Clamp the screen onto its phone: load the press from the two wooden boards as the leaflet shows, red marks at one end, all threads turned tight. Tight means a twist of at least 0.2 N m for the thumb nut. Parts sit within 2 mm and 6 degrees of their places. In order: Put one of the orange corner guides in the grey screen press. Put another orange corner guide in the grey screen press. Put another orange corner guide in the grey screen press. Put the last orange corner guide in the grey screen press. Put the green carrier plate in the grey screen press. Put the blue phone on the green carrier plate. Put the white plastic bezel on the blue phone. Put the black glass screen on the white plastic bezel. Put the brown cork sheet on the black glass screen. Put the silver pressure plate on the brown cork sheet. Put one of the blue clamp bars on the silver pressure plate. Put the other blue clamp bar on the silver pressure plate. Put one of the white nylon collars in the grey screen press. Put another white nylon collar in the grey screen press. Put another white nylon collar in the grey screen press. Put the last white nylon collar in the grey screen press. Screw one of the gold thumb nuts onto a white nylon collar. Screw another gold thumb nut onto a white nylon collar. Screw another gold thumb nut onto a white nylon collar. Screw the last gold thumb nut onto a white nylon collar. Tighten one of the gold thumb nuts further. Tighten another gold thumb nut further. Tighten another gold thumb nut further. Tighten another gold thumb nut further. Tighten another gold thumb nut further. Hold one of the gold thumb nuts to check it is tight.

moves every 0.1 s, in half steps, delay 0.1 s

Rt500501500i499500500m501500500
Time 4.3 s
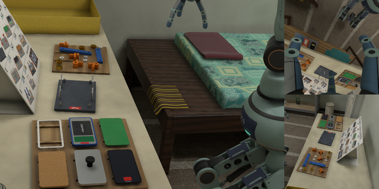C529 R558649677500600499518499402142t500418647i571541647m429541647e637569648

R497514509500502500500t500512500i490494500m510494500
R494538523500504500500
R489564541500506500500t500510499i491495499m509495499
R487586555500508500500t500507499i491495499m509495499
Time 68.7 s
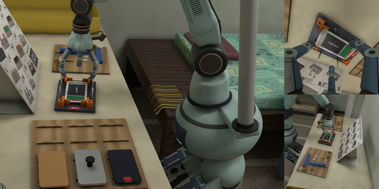C529 R465686623500600500508500400097t500444646i549529647m451528646e537577623

R545496399500496500500
R552500388499494498500
R552502385
R551502383497496499500
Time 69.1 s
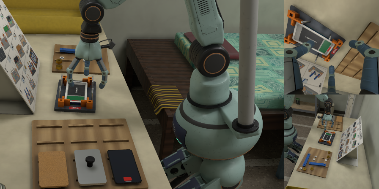C529 R475685602500600501511501401097t500444646i549529647m451528646e544574620

R554502381497494499500
R554504384
R553508382497496499500
R552510380497494499500
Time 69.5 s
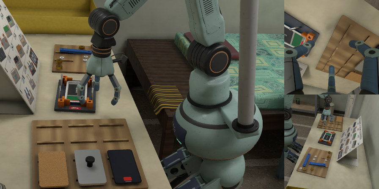C529 R487686576499600501514501401097t500444646i549529647m451528646e547574616

R554512381
R554516384498496497500
R553518382496494498500
R551522383497494499500
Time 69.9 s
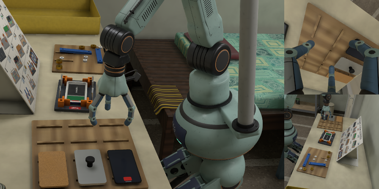C529 R498689551500600501518501402097t500444646i549529647m451528646e544576607

R550528391
R540536413497496499500
R526538439
R513524469
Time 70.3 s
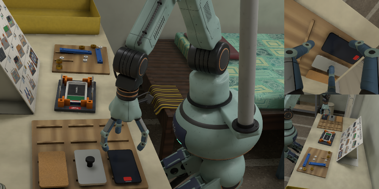C529 R508695529499600501521501402097t500444646i549529647m451528646e541582593

R503508491
R502502499499500498500
hold
R500502500
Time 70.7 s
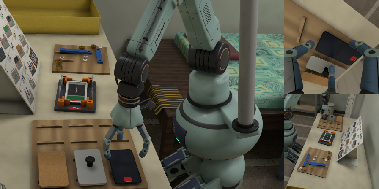C529 R509697527500600500521500402097t500444646i549529647m451528646e541584590

R498512501
R498524504
R498530501
R500532500
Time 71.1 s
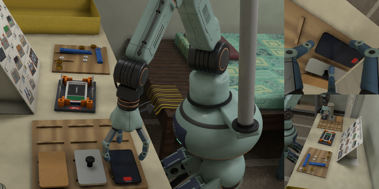C529 R509701527500600500521500402097t500444646i549529647m451528646e540585589

R500530500
R500522500
R500512500
hold
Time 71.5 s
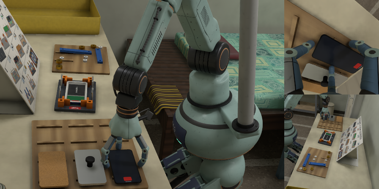C529 R509706527500600500521500402097t500444646i549529646m451528646e538587586

hold
Rt500506500i495497500m505497500
hold
hold
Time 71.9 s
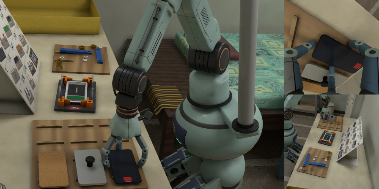C529 R509706527501600500521499402093t500446646i549528646m453527646e538587586

Rt500505500i495497500m505497500
hold
Rt500504500m505497500
Rt500500501i499499500m501500500
Rt500504500i494496500m505497500
Rt500506499i491495500m508495499
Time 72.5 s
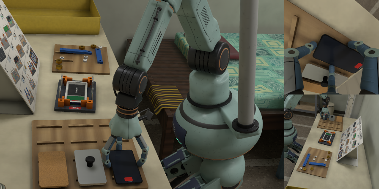C529 R509706527500600500521500402087t500450647i546527646m456525646e538587586

Rm508495500
Rt500506499i491495500m509495499
Rt500505500m508496500
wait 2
R498476504
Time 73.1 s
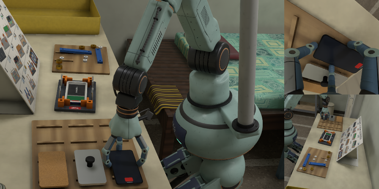C529 R509706527500600500521500402083t500452646i546526646m458524646e538587586

R497450509
R490444524
R480456542500502500500
R469468565
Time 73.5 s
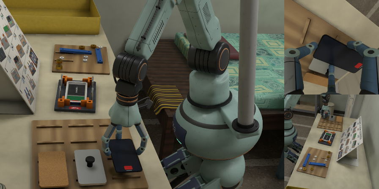C529 R507697531500600500521500402083t500452647i545525646m457524647e540583591

R461474582500504500500i491497500m509496499
R459478593
R459480593503504501500
R458480594503504501500
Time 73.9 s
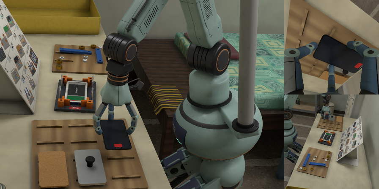C529 R499691549500600499519499402083t500452647i545526646m457524647e542578603

R456482592503504501500
R456484595
R454486596501504502500
R458490594
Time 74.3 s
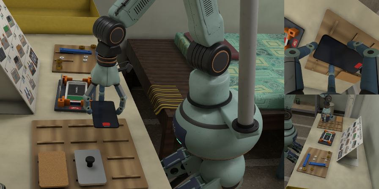C529 R490687570500600499516499401083t500452647i545526647m457524647e545575612

R458492594502504499500
R456494595502504499500
R454496596503504501500
R456496595503504501500
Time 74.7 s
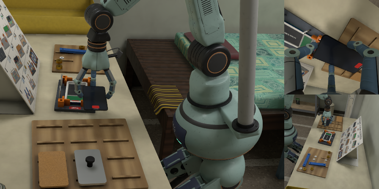C529 R481686590501600499513499401083t500452647i545526647m457524647e546573618

R455498598503504501500
R456500595501504502500
R456502592501504502500i490496499m509497499
R460502590503504501500
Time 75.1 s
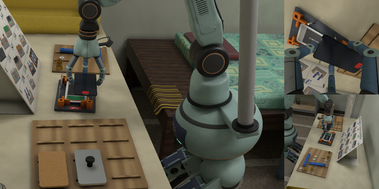C529 R471685611500600499510499401083t500452647i545526647m457524647e543574621

R463506581
R473524557503502501500
R482542534
R490556517
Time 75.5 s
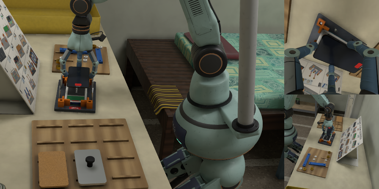C529 R464689626500600500508500400083t500452647i545526646m457524647e537577624

R496560505
R500538500
hold
R502500499
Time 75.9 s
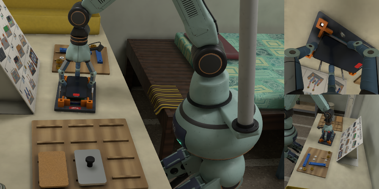C529 R463699628500600500508500400083t500452647i545526646m457524647e530580624

hold
R500502500
R499504503
R499510506
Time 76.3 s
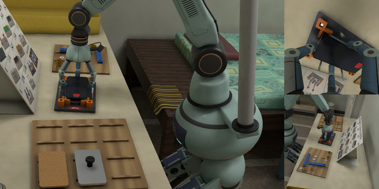C529 R464699628500600500508500400083t500452647i545526646m457524647e530580624

R499516503
R500520500
R500518500
R500512500
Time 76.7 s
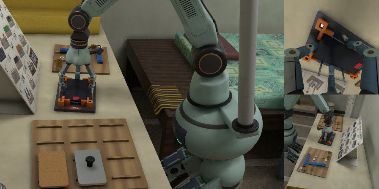C529 R463703628500600500508500400083t500452647i544526646m457524647e528582624

R500506500t500504499m510498499
hold
hold
R500502500500502500500t500502500i496498500m505499500
Rt500500501i499500500m500499500
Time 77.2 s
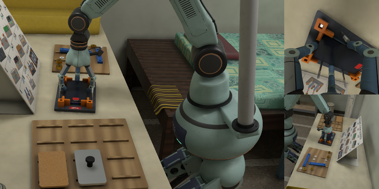C529 R463704628500600500508500400083t500453646i544526646m457524646e527582624

R502500499t500498500i502501500m498501500
Rt500496500i503502500m496502500
R500500500t500491500i506504500m494504500
Rt500493500i504503500
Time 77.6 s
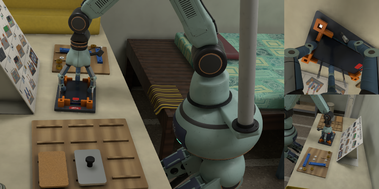C529 R464704628500600500507500400089t500449647i547527646m454526647e527582624

Rt500496500i501500500m498502500
hold
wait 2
R500482500
R500454500
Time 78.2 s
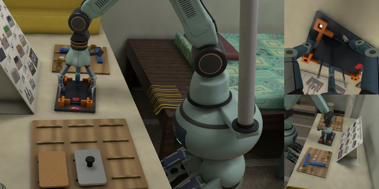C529 R463704628500600500507500400097t500443647i550528646m451528647e527582624

R501434497
R500430493
R499442477500498500500
R499462455
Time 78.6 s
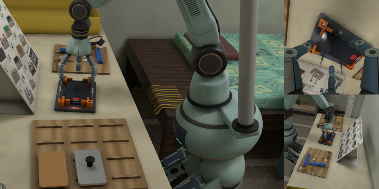C529 R463691628500600500507500400097t500443647i549528646m451528647e534578624

R497482427500498500500
R496494399500496500500
R497500381499496498500
R496500372499496498500
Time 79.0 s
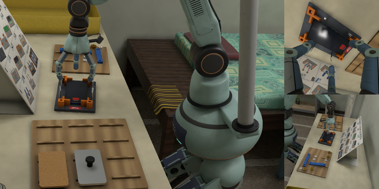C529 R463686612500600501509501400097t500443647i549528646m451528647e537577620

R497502374497496499500
R498504373498496501500
R498506376498496501500
R496506372497494499500
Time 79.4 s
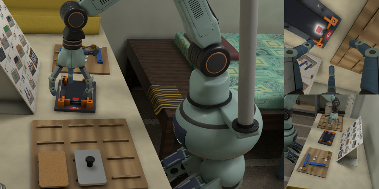C529 R462686585500600501512501401097t500443647i549528646m451528647e532580612

R497508374497494499500
R496512372
R497514371497496499500
R497516374497496499500
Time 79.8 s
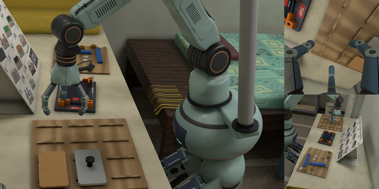C529 R461688557500600501516501401097t500443647i549528646m451528647e526588601

R497518374498496501500
R496522380498496501500
R496530391498496501500
R497536417498496501500
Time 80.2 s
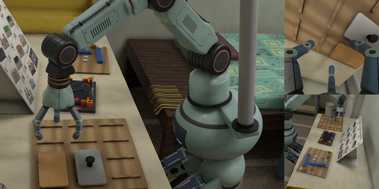C529 R461691529500600501519501402097t500443647i549528646m451528647e520600585

R500530450
R499514481
hold
R498500501
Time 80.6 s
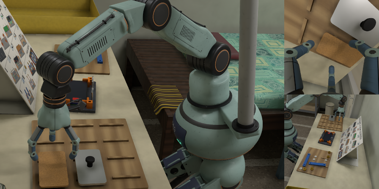C529 R460697517500600501521501402097t500443647i549528646m451528647e518610577

hold
R499506498
R498516497
R498526497
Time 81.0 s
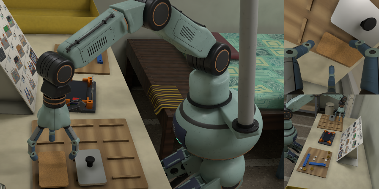C529 R460697517500600500521500402097t500443647i549528646m451528647e518610577

R499530498
R500530500
R500528500
R500520500
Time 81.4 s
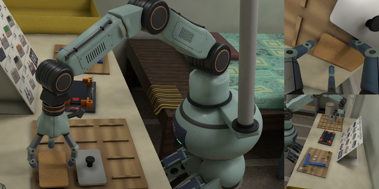C529 R460703516500600500521500402097t500443647i549528646m451528647e516612575

hold
hold
R500502500500498500500t500506500i495497500m504497500
hold
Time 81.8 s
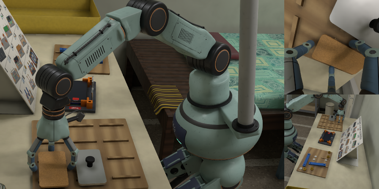C529 R460706516500600500521500402097t500443647i549528646m451528647e516613575

Rm505498500
Rt500502500i495497501m505498500
Rt500504500i495497501m505498500
Rt500504500m504497500
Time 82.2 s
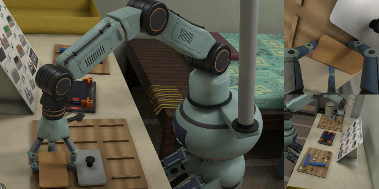C529 R460706516500600500521500402088t500449647i546526646m455526646e516613575

Rt500500499i499500500m501499500
Rt500503500i494497500m506497500
Rt500503500i493496500m507497500
Rt500505500i492496500
hold
